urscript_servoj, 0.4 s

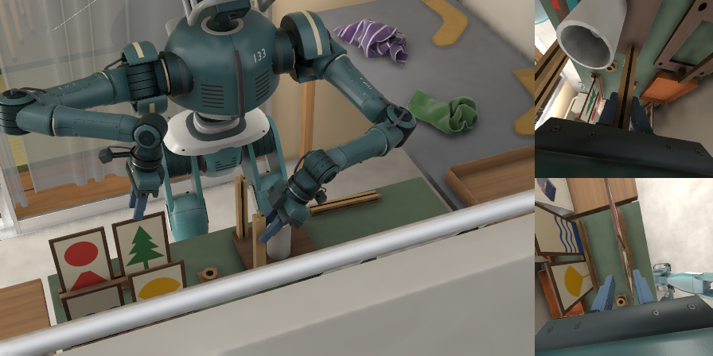R joints 121 69 -111 132 -86 101 150, 333 -315 226, 3 -27 -96, -100 0 -3, 32. L joints 69 24 -70 95 -90 66 152, 456 -60 172, -2 -64 -77, 100 -4 0, 23. Torso joints 374. Base. Camera 1559 -474 1378, -70 27 -66, 36 93 0
servoj([2.1117, 1.2023, -1.9456, 2.3059, -1.5048, 1.7700, 2.6261]) # right
rq_move(180) # right
servoj([1.2118, 0.4131, -1.2248, 1.6644, -1.5785, 1.1568, 2.6594]) # left
rq_move(201) # left
set_torso([0.374])
set_base([0.000, 0.000, 0.0000])

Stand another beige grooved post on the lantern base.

servoj([1.2078, 0.4130, -1.2269, 1.6630, -1.5811, 1.1536, 2.6564]) # left
rq_move(157) # left
